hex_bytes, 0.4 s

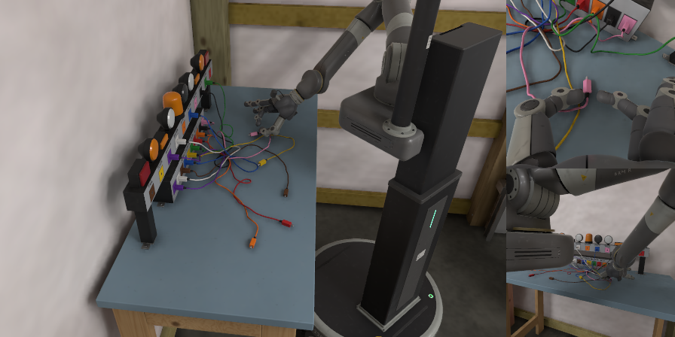R 20 897 1468, -76 63 -14, -30 -15 94, 19, tips 0 -23 158, 30 122 159, 0 20 160, -30 125 157. Base. Camera 1778, 0 60 80, 100 0 0

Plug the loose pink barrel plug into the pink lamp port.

7957D48DC800800800DE8800800800800800800800800800800800800800800800
